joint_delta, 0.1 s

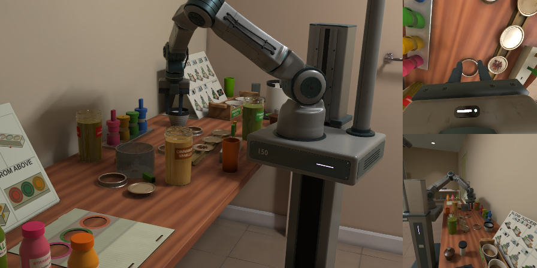R joints 45 52 -63 107 55 53 11, 55 -505 139, -7 -7 -100, -60 80 -1, 36. Torso joints 556. Base. Camera 1465 585 569, -79 -54 -28, -57 82 3

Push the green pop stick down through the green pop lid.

R481465475587504483476500 B500500500
